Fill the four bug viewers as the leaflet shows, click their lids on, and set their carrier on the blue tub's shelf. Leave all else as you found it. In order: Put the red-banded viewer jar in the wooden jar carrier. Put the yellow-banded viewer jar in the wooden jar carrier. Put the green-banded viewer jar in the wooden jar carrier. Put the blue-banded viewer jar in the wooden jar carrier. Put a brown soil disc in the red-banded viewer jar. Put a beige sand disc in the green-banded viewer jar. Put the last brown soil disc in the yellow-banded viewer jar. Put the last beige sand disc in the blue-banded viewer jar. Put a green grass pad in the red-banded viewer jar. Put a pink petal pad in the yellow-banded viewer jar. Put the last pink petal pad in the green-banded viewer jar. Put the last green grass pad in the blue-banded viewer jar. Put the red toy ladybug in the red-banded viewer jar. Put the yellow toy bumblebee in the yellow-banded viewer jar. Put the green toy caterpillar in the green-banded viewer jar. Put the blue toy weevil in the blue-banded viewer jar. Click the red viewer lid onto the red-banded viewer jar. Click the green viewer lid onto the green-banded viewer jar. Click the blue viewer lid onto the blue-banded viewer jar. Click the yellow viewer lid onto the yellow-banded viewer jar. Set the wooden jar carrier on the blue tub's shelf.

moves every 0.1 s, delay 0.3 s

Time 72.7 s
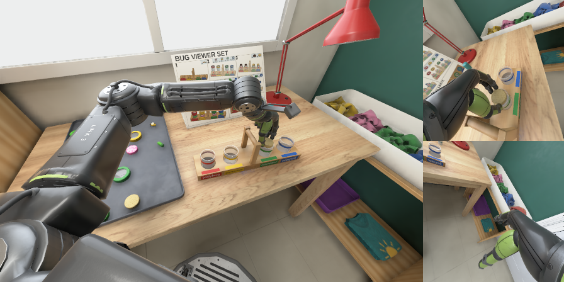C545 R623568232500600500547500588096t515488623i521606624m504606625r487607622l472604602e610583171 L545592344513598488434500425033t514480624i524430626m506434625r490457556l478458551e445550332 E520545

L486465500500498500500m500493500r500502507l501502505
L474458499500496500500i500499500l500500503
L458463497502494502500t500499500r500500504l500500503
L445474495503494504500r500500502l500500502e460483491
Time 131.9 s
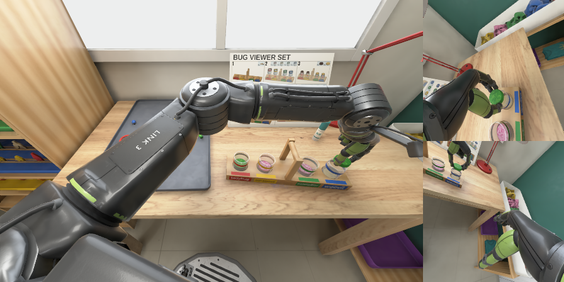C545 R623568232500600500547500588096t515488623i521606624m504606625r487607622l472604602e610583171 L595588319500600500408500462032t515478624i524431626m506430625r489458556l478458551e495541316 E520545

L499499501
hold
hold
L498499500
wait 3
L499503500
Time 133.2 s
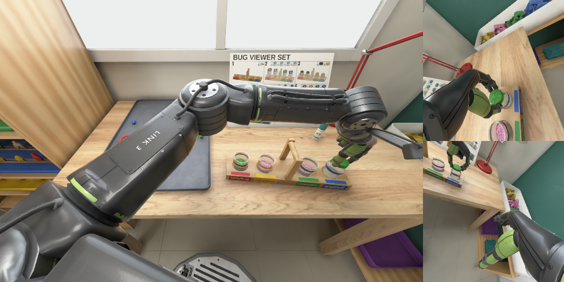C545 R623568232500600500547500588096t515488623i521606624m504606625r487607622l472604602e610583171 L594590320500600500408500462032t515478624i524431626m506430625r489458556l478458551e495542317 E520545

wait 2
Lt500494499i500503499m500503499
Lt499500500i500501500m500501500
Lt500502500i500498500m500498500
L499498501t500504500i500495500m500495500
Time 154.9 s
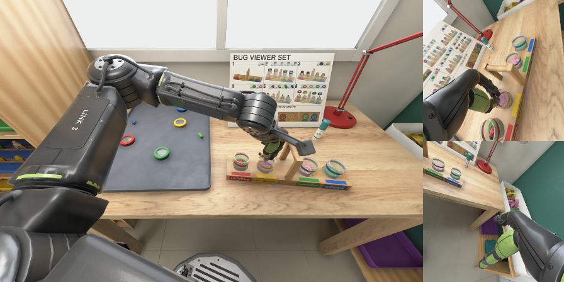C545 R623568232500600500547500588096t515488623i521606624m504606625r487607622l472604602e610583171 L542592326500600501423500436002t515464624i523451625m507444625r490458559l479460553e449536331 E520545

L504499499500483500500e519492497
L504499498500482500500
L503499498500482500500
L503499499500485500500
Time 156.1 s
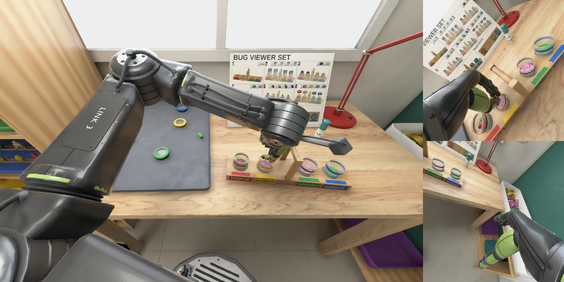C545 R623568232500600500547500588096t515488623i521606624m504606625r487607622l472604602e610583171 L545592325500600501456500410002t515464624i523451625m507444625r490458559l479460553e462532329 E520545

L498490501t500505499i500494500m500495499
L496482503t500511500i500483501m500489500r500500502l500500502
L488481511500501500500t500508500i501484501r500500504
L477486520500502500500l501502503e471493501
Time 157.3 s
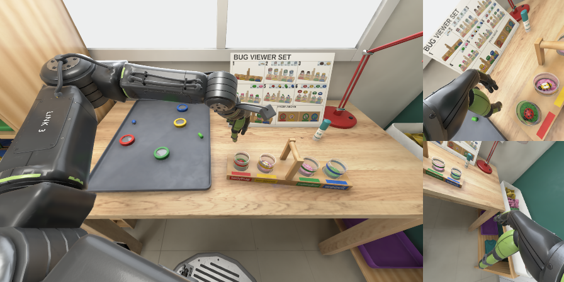C545 R623567232500600500547500588096t515488623i521606624m504606625r487607622l472604602e610583171 L518588347500600500445500416029t515476624i524432626m507431625r490458564l479461558e430534328 E520545

L455517530500505500500e468512484
L463514524500504500500e477510487
L475511517500503500500e485507491
L484507511
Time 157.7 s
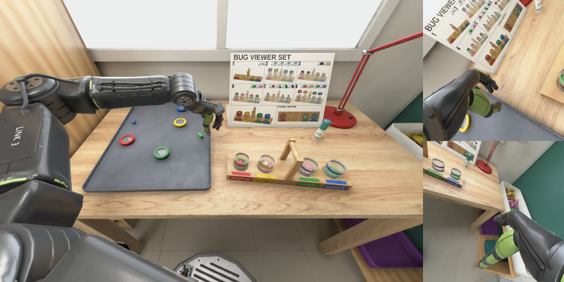C545 R624568232500600500547500588096t515488623i521606624m504606625r487607622l472604602e610583171 L497596362500600500439500421029t515476624i524432626m507431625r490460565l479461559e410542321 E520545

L493502505
hold
hold
hold
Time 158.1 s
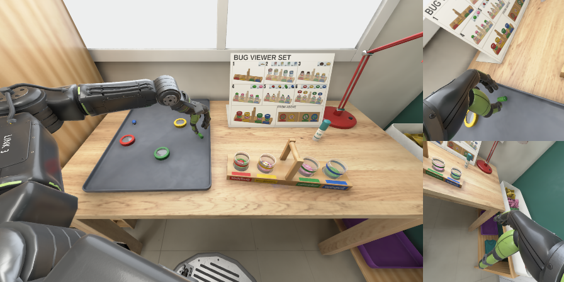C545 R624568232500600500547500588096t515488623i521606624m504606625r487607622l472604602e610583171 L487600368500600499436500423029t515476624i524432626m507431625r490460566l479461559e402546317 E520545

hold
hold
L500500500
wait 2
L500504500500497500500t500502500i500497500m499498500
L500508499501493500500
L500510499501491500500i500498500
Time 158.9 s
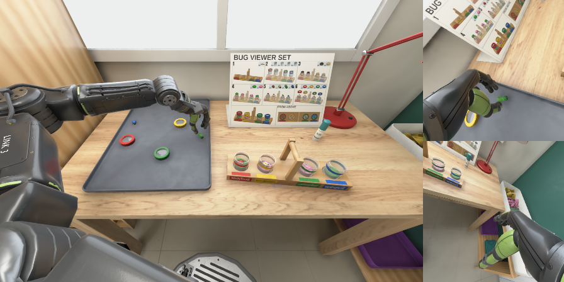C545 R624568232500600500547500588096t515488623i521606624m504606625r487607622l472604602e610583171 L487600368500600500436500423029t515476624i524432626m507431625r490460566l479461559e402546317 E520545

L501511499500492500500
L501511500
L500510500500499500500
L499510500
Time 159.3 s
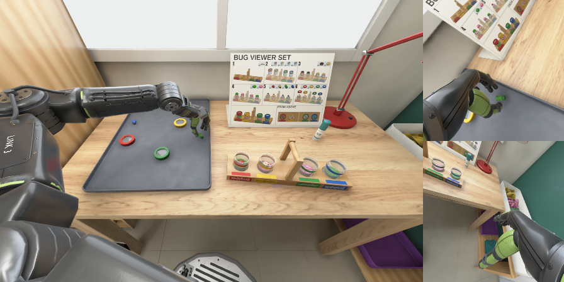C545 R624568232500600500547500588096t515488623i521606624m504606625r487607622l472604602e610583171 L487603368500600501444501417033t515477624i524429626m506429625r490460566l479461559e403547317 E520545

L499510500
L500506500
hold
Lt500499500
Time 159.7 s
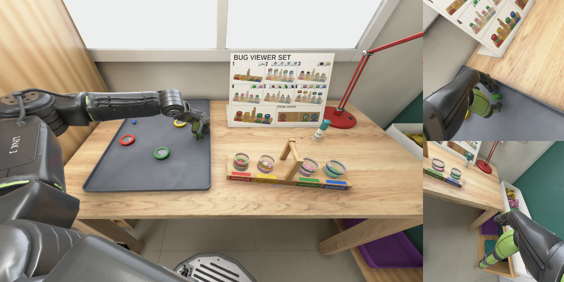C545 R624568232500600500547500588096t515488623i521606624m504606625r487607622l472604602e610583171 L487608368500600501446501416033t515477624i524429626m506429625r490460566l479461559e403549318 E520545

hold
Lt500495500i500506500m500505500
L499502501
Li500506500m500505500
Lt500494500i500506500m500505500
Li500506500m500505500
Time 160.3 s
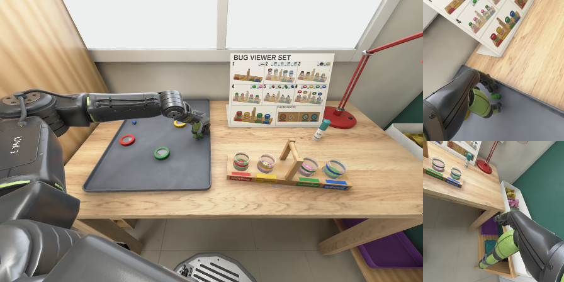C545 R624568232500600500547500588096t515488623i521606624m504606625r487607622l472604602e610583172 L487608368500600501446501416032t515477624i524430626m506430625r490460566l479461559e403549318 E520545

Lt500493500i500506500m500505500
Lt500491499i500506500m500505500
Lt500491499i500506500m500505500
Lt500490499i500507500m501505500
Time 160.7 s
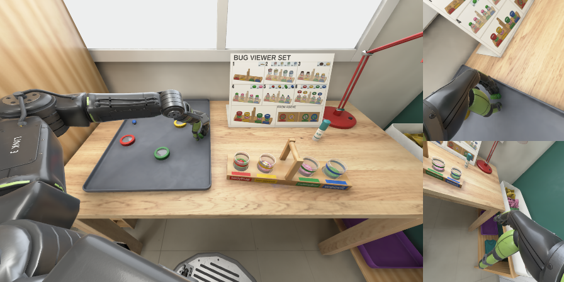C545 R624568232500600500547500588096t515488623i521606624m504606625r487607622l472604602e610583172 L487608368500600500446500416023t515476625i524439626m506437625r490460566l479461559e403549318 E520545

Lt500491499m501505500
Lt500490499m500505500
Lt501493499i499503499m500501500
Lt501489497i499505498m499502498
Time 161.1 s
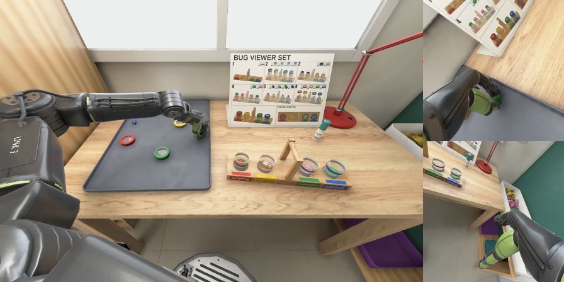C545 R624568232500600500547500588096t515488623i521606624m504606625r487607622l472604602e610583172 L487608368500600500446500416013t515473625i524446626m506444625r490460566l479461559e403549318 E520545

Lt501484496i498506498m499503498r500500497l500499498
Lt501482495i498506498m500505498l501500497
Lm500504498r500500497l501499497
Lt502482495i498507497m500505497r500500497l501499498
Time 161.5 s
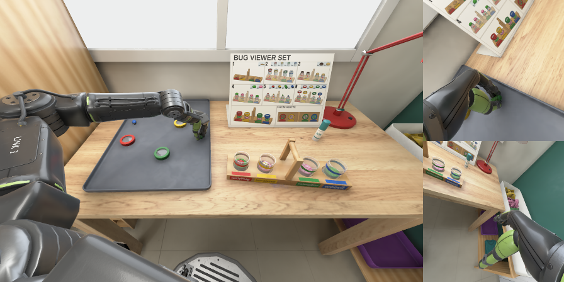C545 R624568232500600500547500588096t515488623i521606624m504606625r487607622l472604602e610583172 L487608368500600500446500416010t515473626i524449626m506446625r490460566l479461559e403549318 E520545

Lr500500497l500500498
L500501501r500500497l500500498
L500493501
L503481500r500499497l500499498
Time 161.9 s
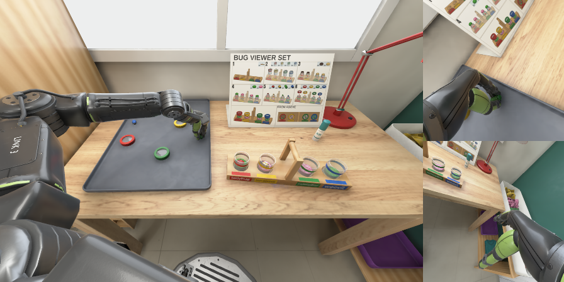C545 R624568232500600500547500588096t515488623i521606624m504606625r487607622l472604602e610583172 L487608368500600500446500416008t514471625i524449626m506446625r490460562l479460556e403549318 E520545

L515468494501502500500e508486504
L529462487500504500500e518480509
L542464481500505500500i498508497m499507497r499499499l500499499e527479513
L551469476500506500500e536481516
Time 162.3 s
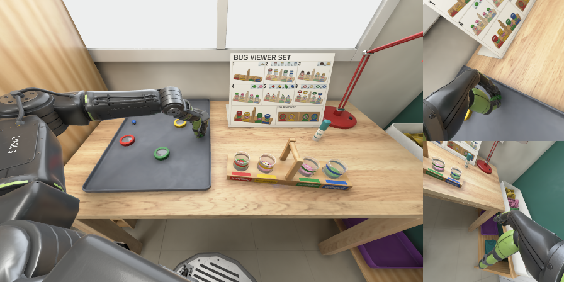C545 R624568231500600500547500588096t515488623i521606624m504606625r487607622l472604602e610583171 L488604367500600500446501416008t514470625i524449626m507446625r491460559l479460553e403548318 E520545

L556473474500507500500e542482516
L557475474499507500500r500499499l500499499e546482514
L556477474499507500500e549483511
L557477473500507500500e550484508
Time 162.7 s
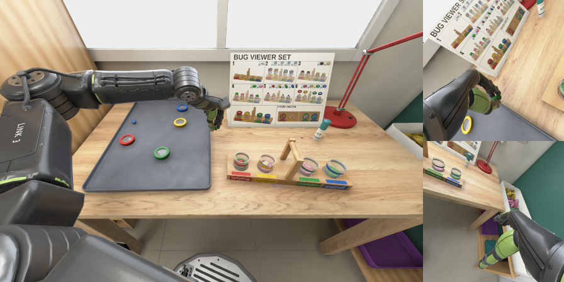C545 R624567232500600500547500588096t515488623i521606624m504606625r487607622l472604602e610583172 L505589360500600501440501420008t514470625i525449626m506446625r490458557l478459552e414539323 E520545

L557478473500508499500e552485504
L557480473500508499500e553486500
L557484472500508500500e554489496
L557488470500508500500e554493493
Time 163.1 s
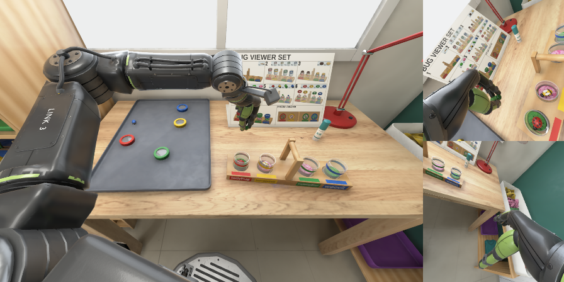C545 R623568232500600500547500588096t515488623i521606624m504606625r487607622l472604602e610583171 L527580349500600500433500426008t514470625i525449626m506446625r490458556l478458551e436531328 E520545

L555500469500509499500e553499491
L551513469500510499500
L539527473500510499500
L525535480500507499500
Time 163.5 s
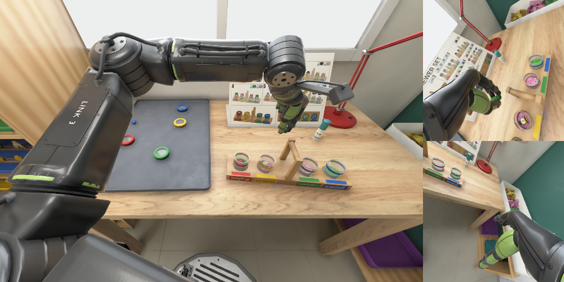C545 R623568232500600500547500588096t515488623i521606624m504606625r487607622l472604602e610583171 L555572335499600500423499436008t514470625i525449626m506446625r490458556l478458551e460526327 E520545

L512532490500504499500
L504523496
L500512499
hold
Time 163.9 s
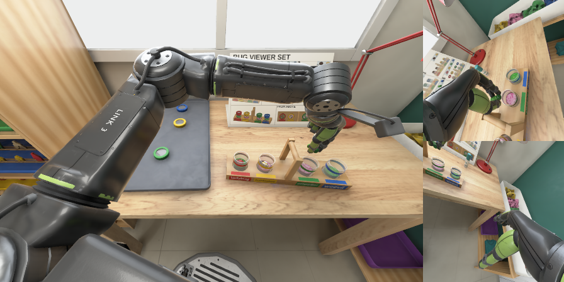C545 R623568232500600500547500588096t515488623i521606624m504606625r487607622l472604602e610583172 L573582323499600500415500447008t514470625i525449626m506446625r490458556l478458551e476532325 E520545

hold
hold
hold
hold
